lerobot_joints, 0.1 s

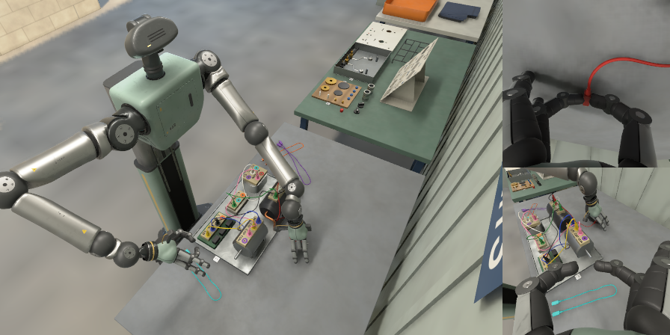R joints 24 105 -62 122 -1 31 150, 429 -321 253, 44 75 -49, 87 -50 3, 21, tips 0 -20 129, 23 102 129, 0 18 130, -23 101 130. L joints 54 -7 -46 31 -42 -60 11, 691 2 7, 27 6 -96, -37 93 -5, 5, tips 0 13 128, 23 -82 143, 0 -9 130, -23 -77 145. Torso joints 819. Base. Camera 905 -640 1247, -38 54 -75, 84 55 -4
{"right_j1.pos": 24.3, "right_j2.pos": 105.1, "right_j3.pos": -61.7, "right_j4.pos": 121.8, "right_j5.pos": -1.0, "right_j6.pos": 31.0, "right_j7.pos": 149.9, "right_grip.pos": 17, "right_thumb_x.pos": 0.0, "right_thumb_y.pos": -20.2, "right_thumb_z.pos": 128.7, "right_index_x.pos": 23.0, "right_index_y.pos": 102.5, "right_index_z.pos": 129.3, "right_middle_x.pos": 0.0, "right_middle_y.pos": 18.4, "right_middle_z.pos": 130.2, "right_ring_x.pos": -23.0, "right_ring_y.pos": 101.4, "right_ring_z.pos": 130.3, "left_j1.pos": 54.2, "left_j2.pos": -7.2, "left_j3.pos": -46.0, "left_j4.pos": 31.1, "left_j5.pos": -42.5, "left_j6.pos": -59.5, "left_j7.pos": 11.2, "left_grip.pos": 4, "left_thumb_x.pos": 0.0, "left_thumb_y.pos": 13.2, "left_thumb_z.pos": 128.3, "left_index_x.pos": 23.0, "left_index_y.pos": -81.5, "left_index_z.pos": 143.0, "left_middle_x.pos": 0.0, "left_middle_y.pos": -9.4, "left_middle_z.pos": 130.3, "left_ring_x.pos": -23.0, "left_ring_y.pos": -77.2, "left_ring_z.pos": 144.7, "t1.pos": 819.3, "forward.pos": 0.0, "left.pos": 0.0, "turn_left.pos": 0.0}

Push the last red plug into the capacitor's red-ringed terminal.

{"right_j1.pos": 24.3, "right_j2.pos": 104.8, "right_j3.pos": -61.4, "right_j4.pos": 121.4, "right_j5.pos": -1.4, "right_j6.pos": 31.2, "right_j7.pos": 150.1, "right_grip.pos": 17, "right_thumb_x.pos": 0.0, "right_thumb_y.pos": -20.2, "right_thumb_z.pos": 128.9, "right_index_x.pos": 23.0, "right_index_y.pos": 102.5, "right_index_z.pos": 129.5, "right_middle_x.pos": 0.0, "right_middle_y.pos": 18.5, "right_middle_z.pos": 130.1, "right_ring_x.pos": -23.0, "right_ring_y.pos": 103.2, "right_ring_z.pos": 128.6, "left_j1.pos": 54.7, "left_j2.pos": -8.5, "left_j3.pos": -46.8, "left_j4.pos": 28.2, "left_j5.pos": -40.7, "left_j6.pos": -59.3, "left_j7.pos": 9.9, "left_grip.pos": 0, "left_thumb_x.pos": 0.0, "left_thumb_y.pos": 6.8, "left_thumb_z.pos": 124.4, "left_index_x.pos": 23.0, "left_index_y.pos": -77.5, "left_index_z.pos": 145.1, "left_middle_x.pos": 0.0, "left_middle_y.pos": 0.7, "left_middle_z.pos": 124.2, "left_ring_x.pos": -23.0, "left_ring_y.pos": -77.2, "left_ring_z.pos": 144.6, "t1.pos": 818.5, "forward.pos": 0.1, "left.pos": 0.0, "turn_left.pos": 0.0}
